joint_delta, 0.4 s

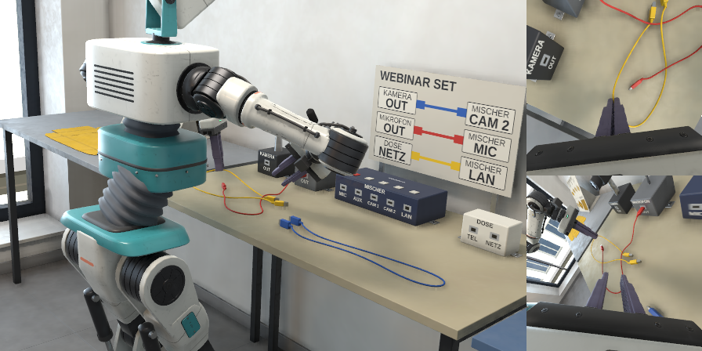R joints 43 68 -61 117 -68 45 4, 397 -114 117, 11 80 -59, 41 -57 -71, 29. L joints 52 50 -55 101 -110 89 -17, 479 243 52, 8 -14 -99, -86 -50 0, 3. Torso joints 354. Base. Camera -942 -1388 641, 68 68 -27, 72 -70 4

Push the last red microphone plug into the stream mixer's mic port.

R500500500500501500499500 L491486490468482476483497 B500500500
